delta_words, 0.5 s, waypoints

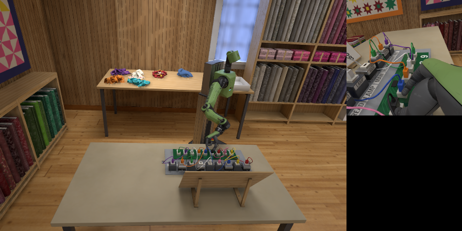R 327 909 1211, -1 74 -68, -100 -3 -1, 13, tips 15 27 124, 15 67 125, 7 42 71, -10 40 65. Base. Camera 1801, 3 47 88, 100 -6 0

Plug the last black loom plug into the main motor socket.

R right 15 up 51 away 68 tipleft 13 open 5t501497500i500503500m500501503r500500501 B500500500
